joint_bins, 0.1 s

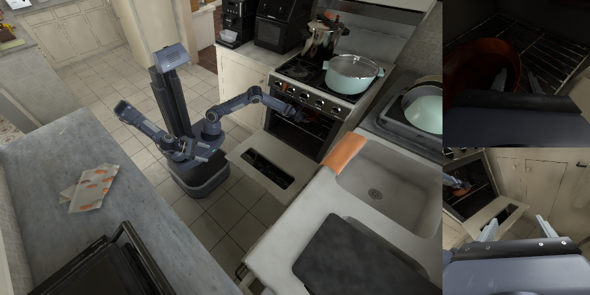R joints -6 -25 -2 134 48 31 102, 360 -124 792, 66 62 -42, 67 -74 -5, 82. L joints 23 46 -41 72 127 6 53, 532 737 577, 51 66 -55, 67 -71 -22, 42. Torso joints 141. Camera 939 -495 1665, -49 40 -77, 69 72 -6

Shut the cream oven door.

133 127 130 128 125 126 132 189 118 134 108 137 147 144 121 96 128
